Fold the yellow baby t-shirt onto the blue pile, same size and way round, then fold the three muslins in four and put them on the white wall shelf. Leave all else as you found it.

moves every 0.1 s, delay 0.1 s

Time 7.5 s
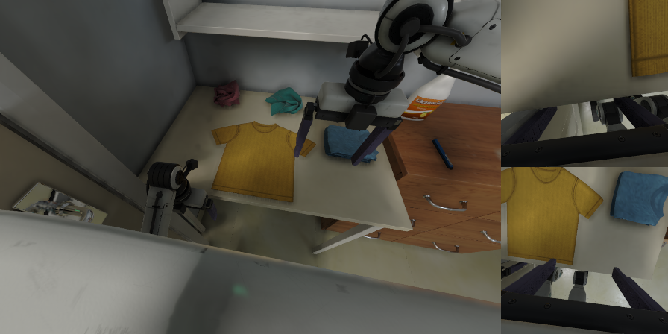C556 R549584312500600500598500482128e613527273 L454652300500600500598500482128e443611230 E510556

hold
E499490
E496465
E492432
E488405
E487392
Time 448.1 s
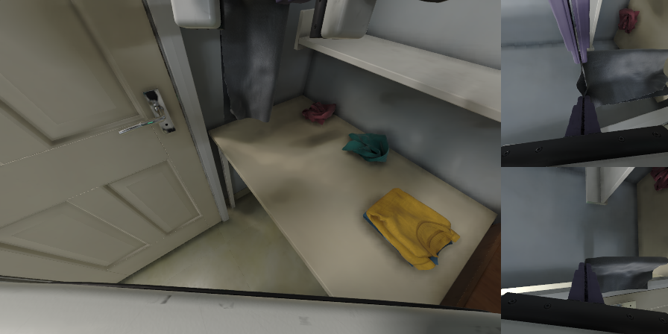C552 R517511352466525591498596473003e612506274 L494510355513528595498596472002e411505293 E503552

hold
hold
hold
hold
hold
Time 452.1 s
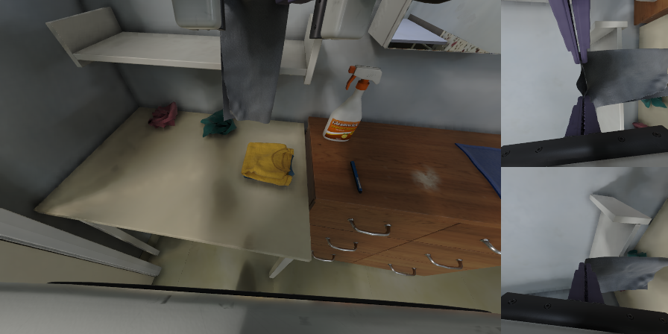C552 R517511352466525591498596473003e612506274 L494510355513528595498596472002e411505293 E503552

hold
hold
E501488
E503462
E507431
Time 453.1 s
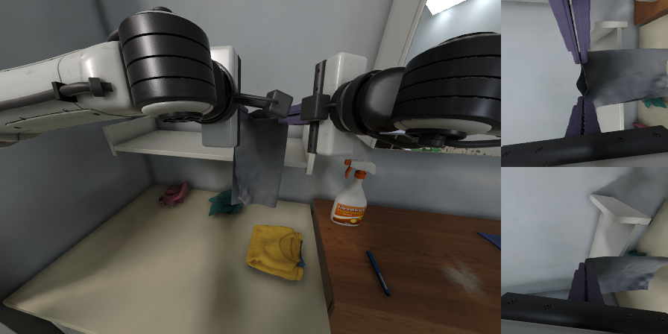C526 R522521348469525592497596473003e614516266 L499519352517528595497596472002e414515293 E506526

hold
hold
hold
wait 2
R497496502500501500500 L496496503
R494492504501501500500 L493492505501501500500
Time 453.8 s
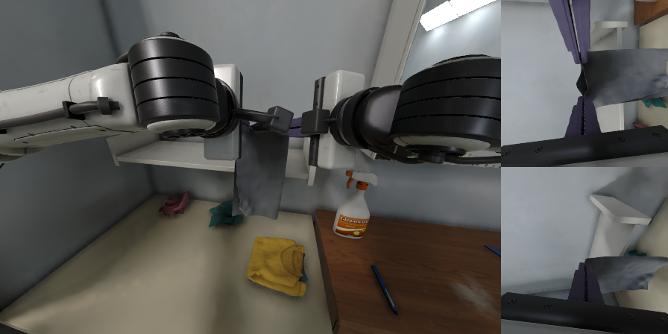C524 R522521348470525592497596473003e614517265 L499520351517528595497596472002e414515293 E506524

R492490505501501500500 L491491506501502500500
R493489505501502500500 L491492507501502500500
R493490506501502500500 L492491508501502500500
R493490507501502500500 L492490509502502500500
R494489508501502500500 L492491509502502500500
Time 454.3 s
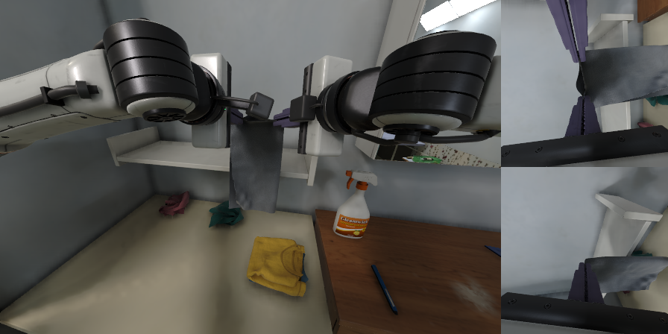C524 R519516351472523593496597475003e609513268 L495516355520526594496596474002e409517291 E506524

R494489509501502500500 L492491510501502500500
R495490510501503500500 L494490511501502500500
R496491511502503500500 L495491512502502500500
R497492512502502500500 L496492513502503500500
R498492513501502500500 L497492514
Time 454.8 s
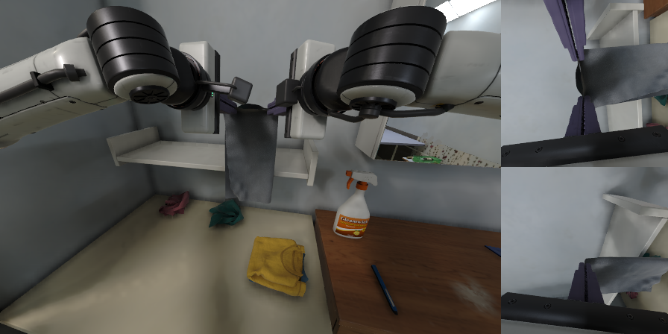C524 R515510356477522595495597477003e602510272 L491510361523524594495597477002e405518290 E506524

R498493515 L498493515501501500500
R500494516 L500494517
R501495518 L501494519
R501494521 L501495521
R502495522e493499503 L501496521
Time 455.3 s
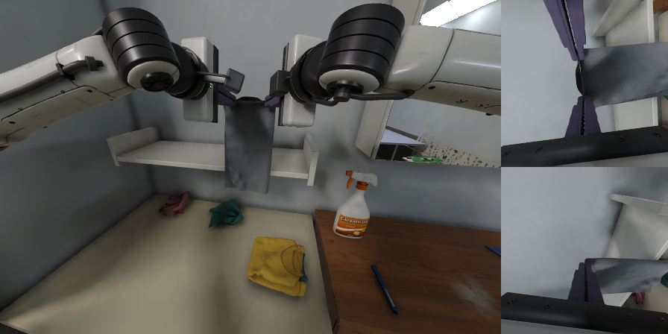C524 R515507365479521595495597477003e598510274 L490506370525523594495597478002e406519291 E506524

R502496521 L502496521e507498503
R503497520 L503497520
R504499519 L503498519
R504500518 L504500518
R504500517 L504500516
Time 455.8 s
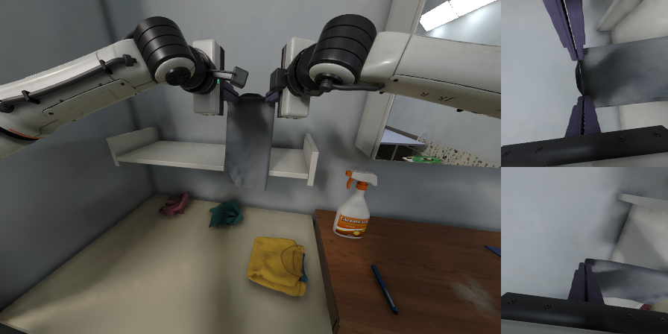C524 R516505377479521595495597477003e594510277 L492505382525523594495597478002e410519293 E506524

R504500516500500500500 L503500515500500500500
R503500515 L503500515
R503500514 L503500514
R503500513 L503500513500500500500
R503500512 L503500513
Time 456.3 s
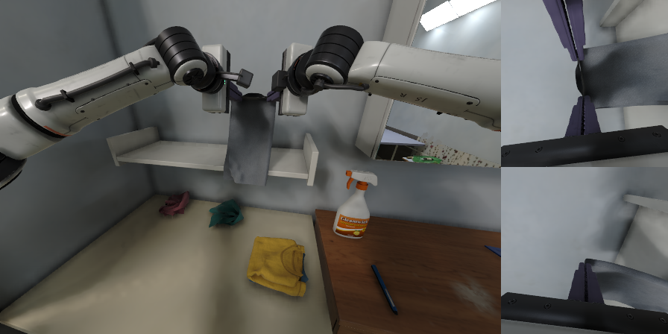C524 R518505385479521595495597477003e591512279 L494505390525523594495597477002e416519296 E506524

R503501512499500500500 L502500512
R502501511 L502501511499500500500
R502500510 L502501510
R502500506 L502500506
hold
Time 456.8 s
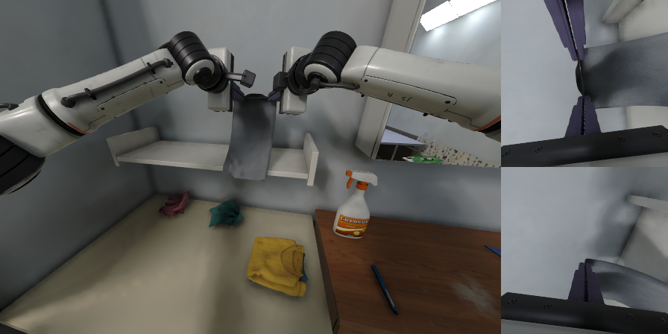C524 R520505392479522595495597476003e588513281 L495505397525524594495597476002e420520297 E506524

hold
hold
hold
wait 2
R501497504 L500498504
R502495508 L501495508
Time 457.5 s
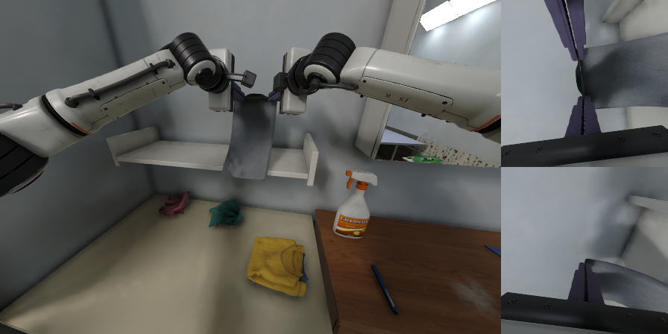C524 R520505392479522595495597476003e588513281 L495505398525524594495597476002e421520297 E506524

R502495510 L502494510
R503494512500501500500 L502494511
R503495514 L503495513
R503496514 L503496515
R504498514 L503498514
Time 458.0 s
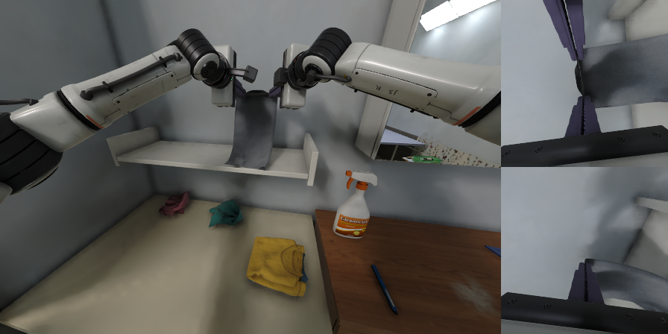C524 R521502399479522595495597476003e583513283 L496503404525525594495597476002e426519299 E506524

R504499513 L503499513
R502499512 L502499512
R502499510 L502500509
R501500505 L501500505
hold
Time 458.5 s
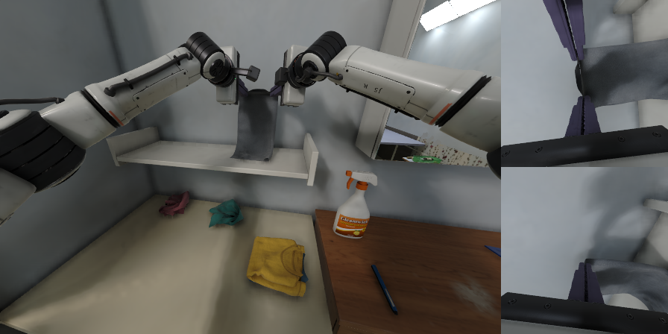C524 R522502405479523595495597476003e578514284 L498502410525524594495597476002e433518300 E506524

hold
hold
hold
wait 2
R500504500499500501500 L500504501500500501500e499498499
R500509500 L500509501499500501500
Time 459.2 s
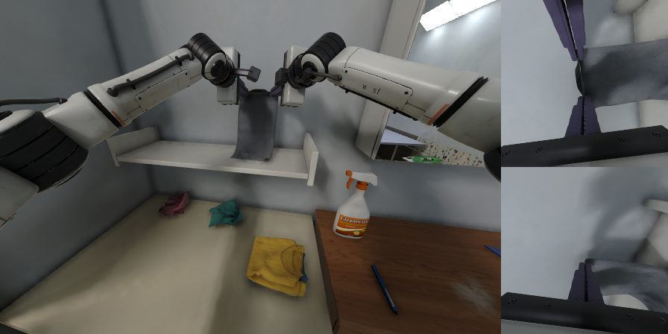C524 R523502406479522595495597476003e578514285 L498502411525524594495597476002e433518300 E506524

R501512501498500501500 L500511501498501501500
R501513501497500501500 L500513501497501501500
R500515501497500501500 L499515501497500501500
R500516501497500501500 L500517501497500501500
R501517502496500500500 L500517502496500501500
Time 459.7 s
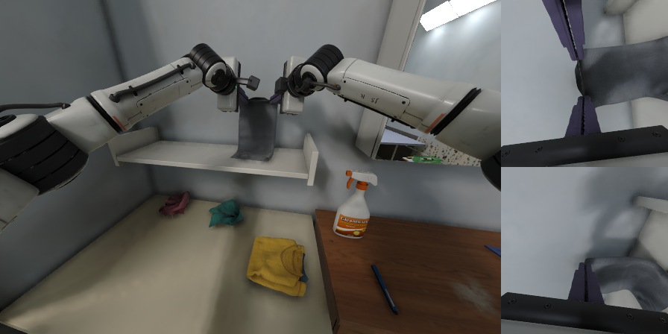C524 R523509406479526594493596472003e579516285 L498509411526529592493596472002e433520300 E506524

R501518502496500500500 L500517502496500501500
R500518502497500501500 L500517502496499501500
R501517502497500501500 L500517502497499501500
R501514502497500501500 L500515503497500501500
R500513502497500501500 L500513503497500500500
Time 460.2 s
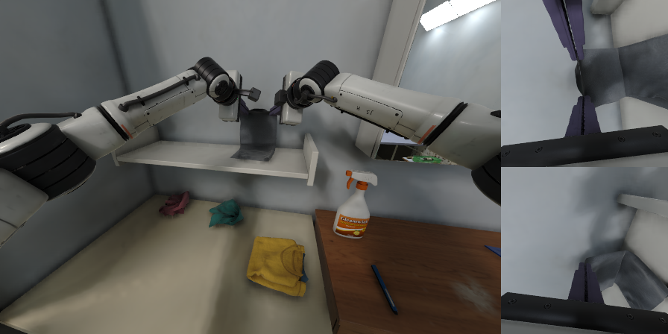C524 R523519407478532592492594466003e579520286 L498519413525535590492594466002e433522301 E506524

R500512502497500500500 L500511502497500500500
R501510502498500500500 L500510502498500501500
L500506501
hold
R500500500
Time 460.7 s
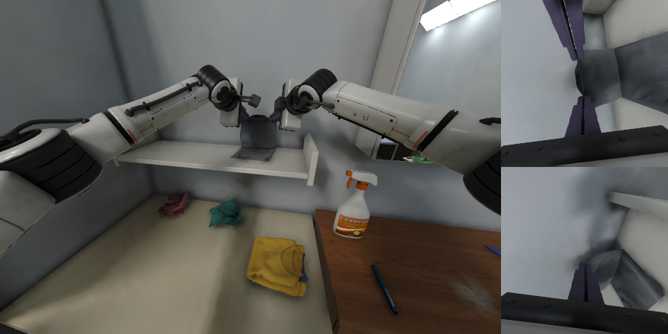C524 R523524408478535591491592462003e579522287 L499524414525539589491592462002e435524302 E506524

hold
hold
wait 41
R500503498499501500500 L499504499499500500500
R499507496498501500500 L498507497498501500500
R498508496498501500500 L497508496498501500500
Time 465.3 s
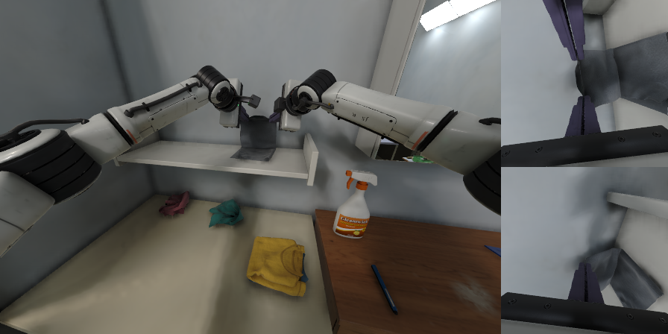C524 R523525408478536591491592461003e579522287 L498525413525540588491592461002e434524302 E506524

R498509496498501501500 L497509496498501501500
R498509495498501501500 L497510496498500501500
R498510494497501500500 L498510495498500500500
R497510493497501500500 L497510495498501500500
R496511493498501500500 L496511494497501501500e491500498
